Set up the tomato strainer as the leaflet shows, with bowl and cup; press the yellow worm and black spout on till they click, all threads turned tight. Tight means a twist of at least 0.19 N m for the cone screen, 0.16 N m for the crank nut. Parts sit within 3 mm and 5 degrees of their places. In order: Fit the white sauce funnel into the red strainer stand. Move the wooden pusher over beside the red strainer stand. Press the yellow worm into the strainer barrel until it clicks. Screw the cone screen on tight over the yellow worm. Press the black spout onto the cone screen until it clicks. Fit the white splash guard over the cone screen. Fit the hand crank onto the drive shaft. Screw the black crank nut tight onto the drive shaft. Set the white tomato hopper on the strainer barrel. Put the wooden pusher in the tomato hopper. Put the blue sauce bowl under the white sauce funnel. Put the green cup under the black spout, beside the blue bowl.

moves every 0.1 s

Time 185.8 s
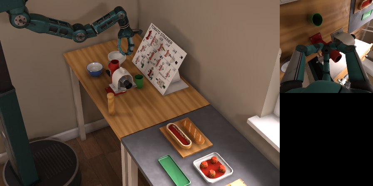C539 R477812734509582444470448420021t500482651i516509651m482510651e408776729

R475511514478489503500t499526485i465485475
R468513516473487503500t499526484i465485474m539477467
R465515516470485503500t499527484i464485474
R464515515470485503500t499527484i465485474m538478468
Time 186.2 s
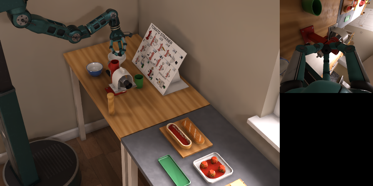C539 R464817739520556419486420441021t500482651i516509651m482510651e396784740

R464515512470485503500t499526484i465485474m537478469
R465515508470485502500t499526484i465485474
R468517501471485502500t499526484i465485474
R474518493474487503500t499526484i465485474m538477467
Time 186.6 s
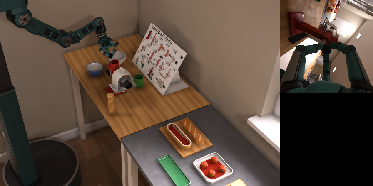C539 R449823742540517410497402481021t500482651i516509651m482510651e380796744

R484514487481491502500t499527484i464485474
R494509486489495501500t499527484i464485474
R499505491495498501500t499527484i464485474
Rt499526484i464485474m537478468
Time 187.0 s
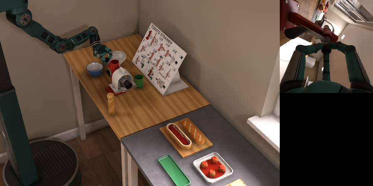C539 R445827737548500412500400501021t500482651i516509651m482510651e373802740

Rt499526485i465485475m537478469
Rt499526485i465486475
Rt499526485i465486475m538478468
Rt499526485i465486475
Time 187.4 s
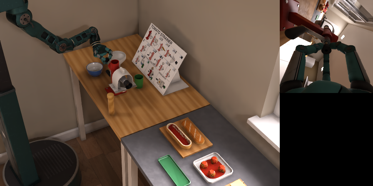C539 R445827737548500412500400501021t500482651i516509651m482510651e374802740

Rt499526485i465486476m537478469
Rt499526485i465486476
Rt499526485i465486476
Rt499525485i466486476m537478470
Rt499525485i466487476m536479470
Rt499525485i466487476
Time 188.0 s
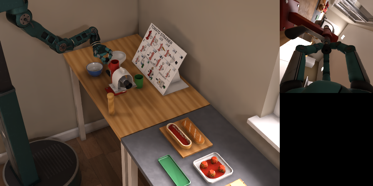C539 R446827737548500412500400500021t500482651i516509651m482510651e374802740

R501500499t499525485i466487476m537478468
R502500497t499526485i465486476m538478467
R504500495t499526485i465486476
R504500495t499526485i465486476m537478469
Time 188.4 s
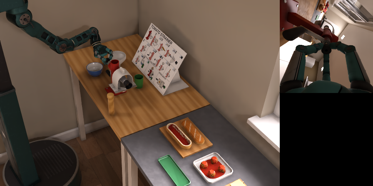C539 R447827736548500412500400500021t500482651i516509651m482510651e374802739

R503499496t499526485i465487476m536478470
R502500496t499525485i465487476
R501500496t499525485i466487476
R501500496t499525485i466487476
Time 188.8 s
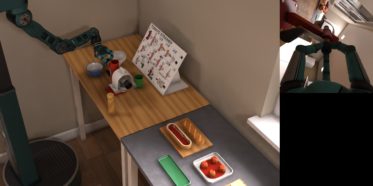C539 R448827734548500412500400500021t500482651i516509651m482510651e374803738

R502500497t499525485i466487476m537478468
Rt499525485i465487476
Rt499526485i465487476m538478468
Rt499526485i465487476
Rt499526485i465487476m537478469
Rt499525485i465487476m537478469
Rt499525485i465487476m536478469
Rt499525486i466487477
Rt499525486i466487477m537478469
Rt499525485i465487476m537478468
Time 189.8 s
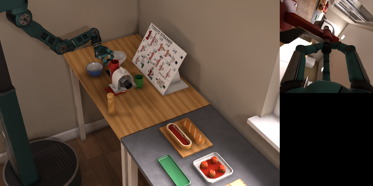C539 R448827734548500412500400500021t500482651i516509651m482510651e374803738

Rt499525486i466487477m537478469
R500500499501500498500t499525486i466488477m536479470
R502500496503500494500t499525486i466488477
R503499494506500488500t499525486i466488477
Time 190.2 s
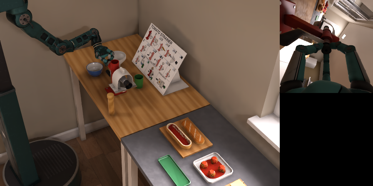C539 R449827733548500412494400497021t500482651i516509651m482510651e374804737

R502499495512500477500t499525486i466488478
R502499496517500468500t499525486i466488478
R501499496519500463500t499525486i466488478
R501500496520500462500t499525486i466488478
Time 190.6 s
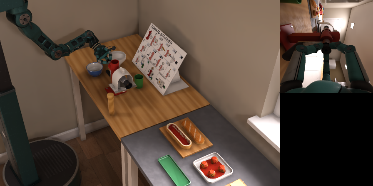C539 R449827733548500412450418472021t500482651i516509651m483510651e367809731

R501500496520500462500t499525486i466488478
R501500496519500462500t499524486i466488478
R501500496517500466500t499525486i466488478
R501500497514500472500t499525486i466488478
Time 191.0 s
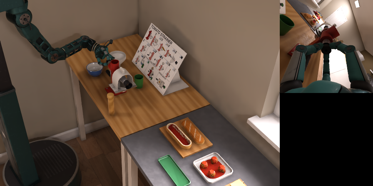C539 R448826733548501412418464455021t500482651i516509651m482510651e362812727

R502500497509500484500t499525485i466488477m536478469
R502500497503499494500t499525486i466488478m536479470
Rt499525486i466488478
Rt499525485i466488477
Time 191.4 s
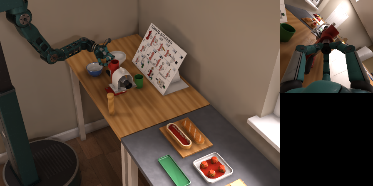C539 R448826733549500413416474453021t500482651i516509651m482510651e361813726

Rt498525486i466488478m536478470
Rt498525486i466488478
Rt498525486i466488478
Rt498525486i466488478
Rt498525486i466489478
Rt498524486i466489478
Rt499518491i476490486m527484481
Rt500505498i492497497m509495496
Rt500499500i501500500m500500501
Rt500499500m499500500
R502501496t500498500i501501500m499501500
Rt500498500i501501500m499501499
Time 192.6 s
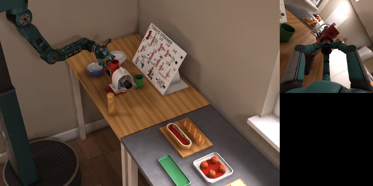C539 R449827732548500413415474453027t500479651i518511652m480512652e361813726

Rt500493500i506504500m495503500
Rt500489500i511507500m491505500
Rt500490501i511506501
Ri506504501m495503501
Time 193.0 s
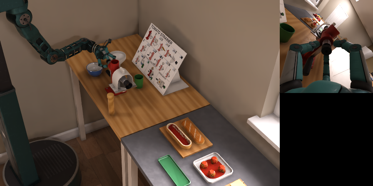C539 R449827732548500412415474453048t500469652i528516652m472516652e361813726

hold
Rt500499500
R500500501498500503500t500499500
R498500502492500514500
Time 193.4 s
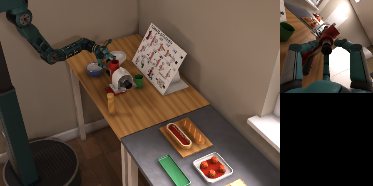C539 R449827732548500412417469454050t500467652i529517653m471517653e362813726

R497500503486500527500
R498500502482500536500
R500500501479500541500
R501500501478500543500
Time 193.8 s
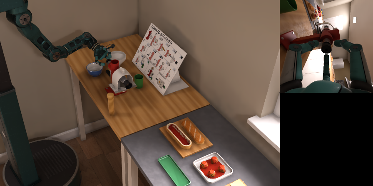C539 R448827733548500412448419472050t500467652i529517653m471517653e365811729

R501500501478500543500
R501499501479500540500
R500499500483500533500
R500499500490500519500
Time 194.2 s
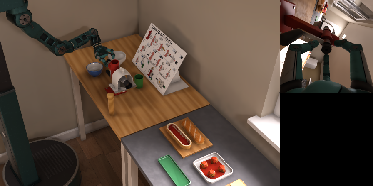C539 R448827733549500413498400499050t500467652i529517653m471517653e373805736

hold
hold
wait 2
R500500500
hold
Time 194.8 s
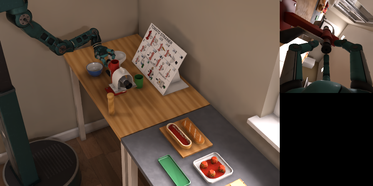C539 R448827733549500413500400500050t500467652i529517653m471517653e374804737

hold
R502498501
R511488505500501500500
R519476509
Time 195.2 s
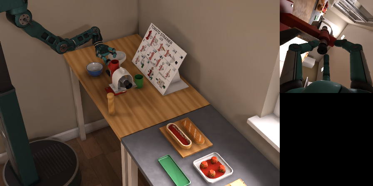C539 R451823734548500412500400500050t500467652i529517653m471517653e376802738

R510470505
R495471497
R481482490
R473495486
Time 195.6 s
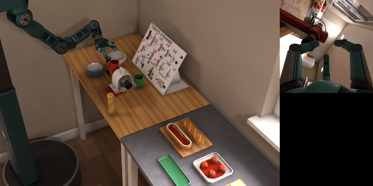C539 R449813733548500412500400499048t500470651i529517653m471517653e375802738

R476514487
R488526492t500495502
R506528501t500494502
R520522509500500501500
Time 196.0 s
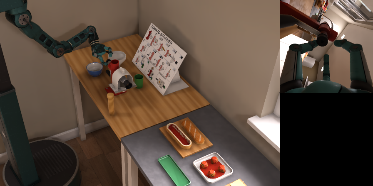C539 R445822731548500412500400500051t500466653i529517653m471517653e371806734

R525505513t500497501
R522487513t500499500
R509476505t500501500
R494473497t500502499
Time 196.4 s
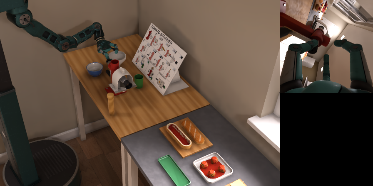C539 R453816735548500412500400500052t500464653i529517653m471517653e378800740

R482482490t500503499
R474496486
R476514487
R486526492t500495501
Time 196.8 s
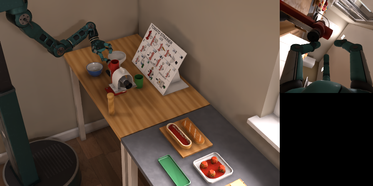C539 R444817731548501412500400499047t500472651i529517653m471517653e371806735

R504528500t500493502
R520522508t500493502
R526505513t500496501
R523488513
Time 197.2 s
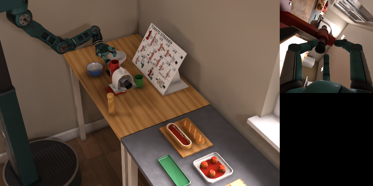C539 R451822734548500412501400500052t500464653i529517653m471517653e375802738

R509477506t500501500
R494473497t500502500
R481482490
R474496486t500503499
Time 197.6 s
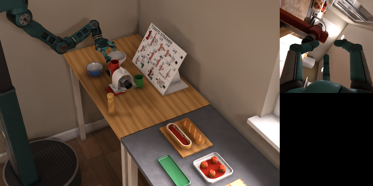C539 R448813733548501412500400499048t500470652i529517653m471517653e375802738

R477514487
R487526492t500496501
R504528501t500493502
R520522508t500493502
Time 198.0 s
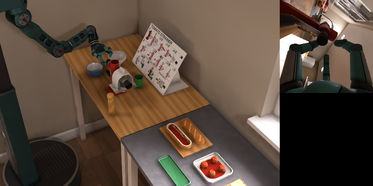C539 R445822731548500412501400500050t500467653i529517653m471517653e371806735

R526505512t500496501
R523488513
R509477506t500501500
R494473497t500502499
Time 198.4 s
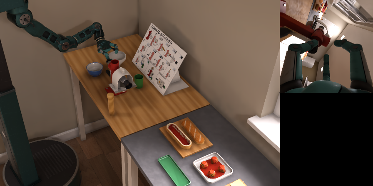C539 R453816735548500412501400500052t500464653i529517653m471517653e378800740

R481482490t500502499
R474496486t500503499
R477514487
R487526492t500496502
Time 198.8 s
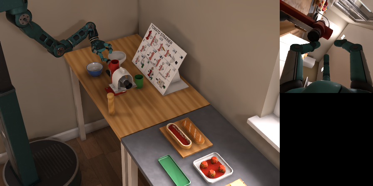C539 R444817731548501412500400499047t500472651i529517653m471517653e371806735

R504528501t500494502
R520522509t500493502
R526505512
R523488512
